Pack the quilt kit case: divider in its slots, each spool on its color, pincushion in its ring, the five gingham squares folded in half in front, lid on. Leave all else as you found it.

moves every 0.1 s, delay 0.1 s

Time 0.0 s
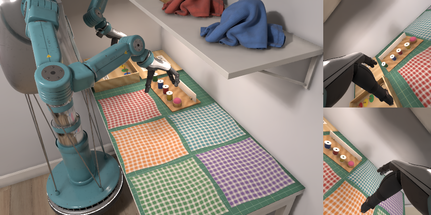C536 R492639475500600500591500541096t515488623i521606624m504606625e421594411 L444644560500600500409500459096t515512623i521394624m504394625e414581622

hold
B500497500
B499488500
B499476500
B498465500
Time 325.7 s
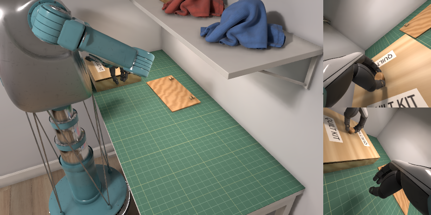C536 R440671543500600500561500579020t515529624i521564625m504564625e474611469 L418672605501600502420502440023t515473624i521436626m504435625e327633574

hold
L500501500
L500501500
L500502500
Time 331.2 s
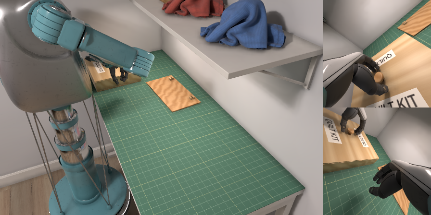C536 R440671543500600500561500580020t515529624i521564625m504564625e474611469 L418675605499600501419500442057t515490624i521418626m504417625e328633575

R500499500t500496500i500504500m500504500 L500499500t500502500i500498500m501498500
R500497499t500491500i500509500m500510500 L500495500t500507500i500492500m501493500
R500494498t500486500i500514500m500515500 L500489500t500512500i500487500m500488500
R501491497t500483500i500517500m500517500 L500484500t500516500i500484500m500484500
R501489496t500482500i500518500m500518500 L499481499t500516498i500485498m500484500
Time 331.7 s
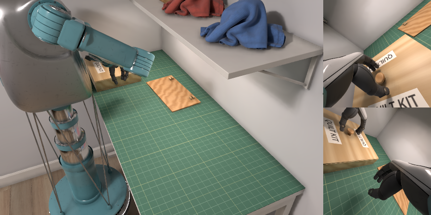C536 R440669543500600500561500579042t515519624i521576625m504576625e474610469 L418672605499600501419500442076t515499625i521407626m504408625e328633576

R500489496t500481500i500518500m500517500 L498480499i500491498m500489500
R501490496t500485501i500517500m500518500 L497479499501500499500
R501490497t500484499i500515499m500516500 L496480498501500498500
R501490497t500489498i500509498 L494481497501500498500t500501500
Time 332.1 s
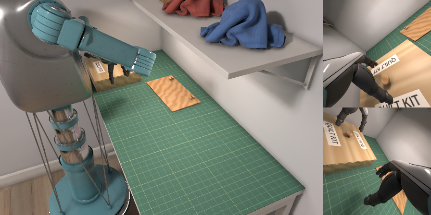C536 R440665541500600500561500579088t515496625i521600626m504599626e476609468 L417663605500600502419501442096t515511623i521398625m504394625e327632578

R500491497 L493480498501500498500
R500492497 L493481498501500498500
R500493497 L494484498501500498500
R500494498 L495488498
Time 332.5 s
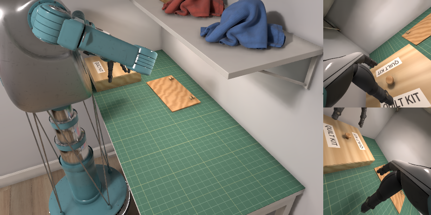C536 R440661540500600500561500580096t515488623i521601626m504606625e477607467 L415655604504600503419505442096t515512623i521398625m504394625e324630578

R500497499
hold
L500500500
hold
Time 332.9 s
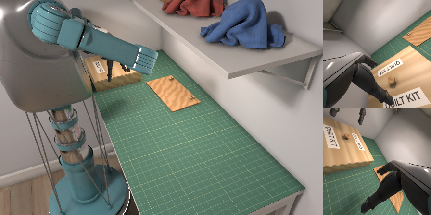C536 R440660539500600500561500580096t515488623i521601626m504606625e477607467 L414653603504600503419505442096t515512623i521398625m504394625e323630579

hold
hold
hold
hold
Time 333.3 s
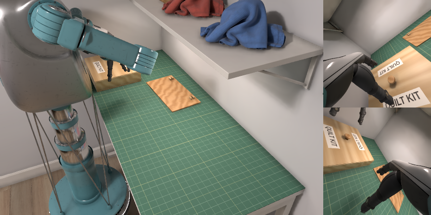C536 R440660539500600500561500579096t515488623i521601626m504606625e477607467 L414653603504600503419505442096t515512623i521398625m504394625e323630579

hold
hold
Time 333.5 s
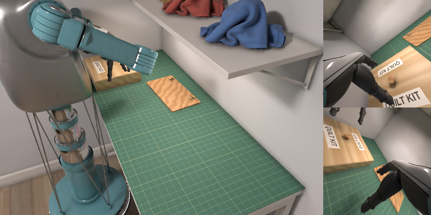C536 R440660539500600500561500579096t515488623i521601626m504606625e477607467 L414653603504600503419505442096t515512623i521398625m504394625e323630579

hold
hold
hold
hold
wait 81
done
